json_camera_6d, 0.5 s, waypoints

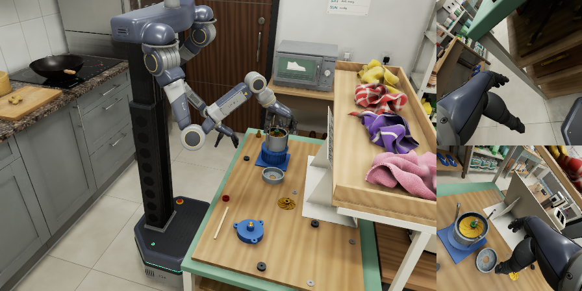R 242 -63 1283, -1 86 51, 99 -5 11, 89, tips 15 -5 124, 24 100 125, 6 99 126, -10 40 66, -21 39 59. L 46 1 1856, -2 85 53, -100 -2 0, 96, tips 15 12 123, 21 -106 124, 4 -106 125, -13 -107 122, -28 -104 102. Base. Camera 1655, 2 -85 -53
{"right": {"position": [0.242, -0.063, 1.283], "rotation": [-0.117, -0.510, 0.852, 0.993, -0.049, 0.108], "gripper": 0.089, "thumb": [0.015, -0.005, 0.124], "index": [0.024, 0.100, 0.125], "middle": [0.006, 0.099, 0.126], "ring": [-0.010, 0.040, 0.066], "little": [-0.021, 0.039, 0.059]}, "left": {"position": [0.046, 0.001, 1.856], "rotation": [-0.013, 0.530, -0.848, -1.000, -0.023, 0.002], "gripper": 0.096, "thumb": [0.015, 0.012, 0.123], "index": [0.021, -0.106, 0.124], "middle": [0.004, -0.106, 0.125], "ring": [-0.013, -0.107, 0.122], "little": [-0.028, -0.104, 0.102]}, "base": [0.000, 0.000, 0.000]}

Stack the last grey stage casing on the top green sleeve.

{"right": {"position": [0.235, 0.040, 1.306], "rotation": [-0.048, -0.501, 0.864, 0.999, -0.012, 0.048], "gripper": 0.096, "thumb": [0.015, -0.012, 0.123], "index": [0.024, 0.105, 0.124], "middle": [0.006, 0.106, 0.125], "ring": [-0.010, 0.040, 0.065], "little": [-0.021, 0.039, 0.059]}, "left": {"position": [0.046, 0.001, 1.856], "rotation": [-0.013, 0.529, -0.848, -1.000, -0.022, 0.002], "gripper": 0.096, "thumb": [0.015, 0.012, 0.123], "index": [0.021, -0.106, 0.124], "middle": [0.004, -0.106, 0.125], "ring": [-0.013, -0.107, 0.122], "little": [-0.028, -0.104, 0.102]}, "base": [0.000, 0.000, 0.000]}
